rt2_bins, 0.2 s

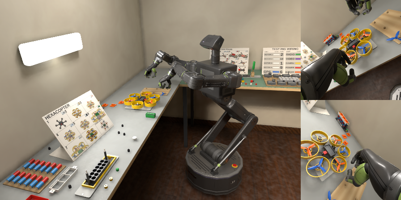R 400 -395 1009, 1 0 -100, 94 -34 1, 11, tips 17 29 106, 18 65 108, 6 44 74, -10 40 66, -21 39 59. L 383 -171 968, 0 1 -100, -74 67 1, 7, tips 17 -31 106, 18 -63 108, 6 -43 74, -10 -41 66, -21 -39 60. Base. Camera 1157 1283 1590, -37 -84 -39, -90 43 -8

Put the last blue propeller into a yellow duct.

0 128 128 128 128 128 128 227 128 128 128 128 128 128 128 128 128 128 128 128 128 128 128 127 123 127 128 128 127 235 128 128 128 128 128 128 128 128 128 128 128 128 128 128 128 128 128 128
